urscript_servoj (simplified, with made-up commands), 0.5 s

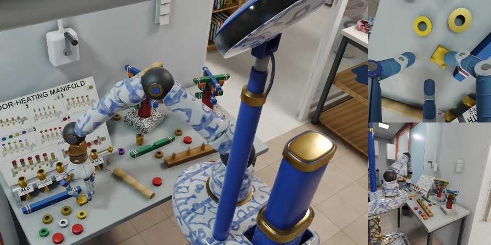R joints -37 47 14 90 -4 50 52, 379 380 801, -15 1 -99, 99 -3 -15, 46, tips 0 -31 146, 27 15 147, -27 15 147. Torso joints 490. Base. Camera -528 791 1964, 56 -52 -64, -62 -78 9
servoj([-0.6457, 0.8216, 0.2411, 1.5661, -0.0748, 0.8679, 0.9029])
rq_move(172)
set_thumb([0.000, -0.031, 0.146])
set_index([0.027, 0.015, 0.147])
set_middle([-0.027, 0.015, 0.147])
set_torso([0.490])
set_base([0.000, 0.000, 0.0000])

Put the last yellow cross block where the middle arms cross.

servoj([-0.6519, 0.8435, 0.2389, 1.5570, -0.0759, 0.8462, 0.9054])
set_thumb([0.000, -0.031, 0.147])
set_index([0.027, 0.016, 0.147])
